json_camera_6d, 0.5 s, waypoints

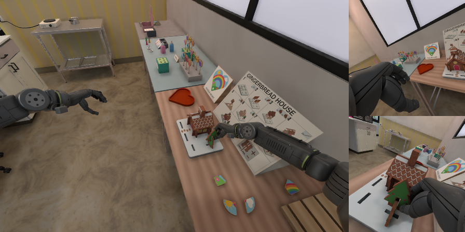R 209 104 753, -37 67 64, -25 -74 63, 3, tips 12 32 105, 17 48 105, 3 48 105, -11 44 102, -23 45 91. L -296 -38 591, 39 49 78, -34 86 -38, 45, tips 12 -10 104, 18 -68 106, 4 -68 105, -10 -69 102, -23 -70 92. Base. Camera 703, 0 -69 -72
{"right": {"position": [0.209, 0.104, 0.753], "rotation": [-0.895, -0.069, -0.441, -0.252, -0.737, 0.627], "gripper": 0.003, "thumb": [0.012, 0.032, 0.105], "index": [0.017, 0.048, 0.105], "middle": [0.003, 0.048, 0.105], "ring": [-0.011, 0.044, 0.102], "little": [-0.023, 0.045, 0.091]}, "left": {"position": [-0.296, -0.038, 0.591], "rotation": [0.856, 0.113, -0.505, -0.335, 0.864, -0.375], "gripper": 0.045, "thumb": [0.012, -0.010, 0.104], "index": [0.018, -0.068, 0.106], "middle": [0.004, -0.068, 0.105], "ring": [-0.010, -0.069, 0.102], "little": [-0.023, -0.070, 0.092]}, "base": [0.000, 0.000, 0.000]}

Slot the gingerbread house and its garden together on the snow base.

{"right": {"position": [0.209, 0.109, 0.759], "rotation": [-0.895, -0.086, -0.437, -0.251, -0.714, 0.654], "gripper": 0.000, "thumb": [0.014, 0.044, 0.101], "index": [0.017, 0.041, 0.102], "middle": [0.003, 0.045, 0.103], "ring": [-0.011, 0.044, 0.102], "little": [-0.023, 0.045, 0.091]}, "left": {"position": [-0.296, -0.038, 0.591], "rotation": [0.856, 0.113, -0.505, -0.335, 0.865, -0.374], "gripper": 0.045, "thumb": [0.013, -0.010, 0.104], "index": [0.018, -0.067, 0.105], "middle": [0.004, -0.067, 0.105], "ring": [-0.011, -0.068, 0.102], "little": [-0.023, -0.070, 0.091]}, "base": [0.000, 0.000, 0.000]}
